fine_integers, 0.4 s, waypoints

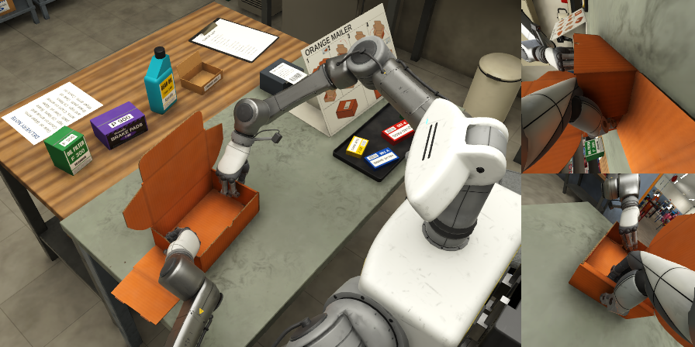R 625 -122 49, 1 -3 -100, -13 99 -3, 2, tips 17 39 132, 24 58 133, 7 58 132, -11 47 60. L 628 127 29, 76 12 -64, -15 99 0, 0, tips 17 -41 134, 25 -53 135, 3 -55 134, -12 -56 131. Base. Camera -33 510 1087, 46 -51 -73, -75 -66 -1
62461,-12224,4905,-2014,31273,-438,239,1690,3924,13185,2405,5782,13253,671,5784,13240,-1119,4704,5959,62824,12743,2893,-1681,22638,829,0,1700,-4098,13383,2501,-5306,13539,344,-5493,13369,-1175,-5564,13099,0,0,0

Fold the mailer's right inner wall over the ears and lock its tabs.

62430,-12287,2414,-1957,31321,-436,0,2096,7510,11278,2161,4443,12687,510,4192,12423,-1118,4674,6118,62943,12879,2523,-1709,22533,796,0,1997,-8487,10789,1808,-2680,12094,523,-4393,12748,-1107,-4789,12723,2,-2,-1
